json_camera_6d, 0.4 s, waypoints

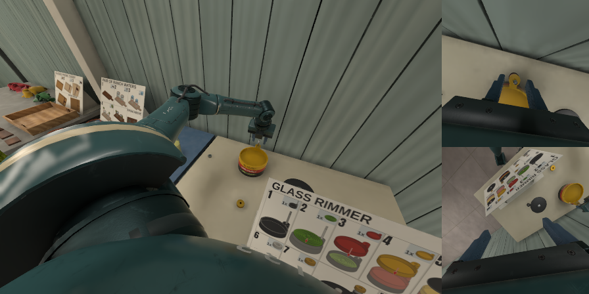R 382 -49 170, 0 75 66, -65 -50 57, 110. L 193 -35 740, 12 50 86, 91 29 -30, 44. Base. Head 50 41. Camera 1417, 0 -75 -66
{"right": {"position": [0.382, -0.049, 0.170], "rotation": [-0.762, 0.427, -0.486, -0.647, -0.504, 0.572], "gripper": 0.110}, "left": {"position": [0.193, -0.035, 0.740], "rotation": [0.392, -0.820, 0.417, 0.911, 0.285, -0.297], "gripper": 0.044}, "base": [0.000, 0.000, 0.000], "head": [0.867, 0.721]}

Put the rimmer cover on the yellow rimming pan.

{"right": {"position": [0.381, -0.049, 0.170], "rotation": [-0.762, 0.427, -0.486, -0.647, -0.504, 0.572], "gripper": 0.110}, "left": {"position": [0.206, -0.034, 0.688], "rotation": [-0.013, -0.881, 0.473, 1.000, 0.000, 0.026], "gripper": 0.044}, "base": [0.000, 0.000, 0.000], "head": [0.866, 0.721]}
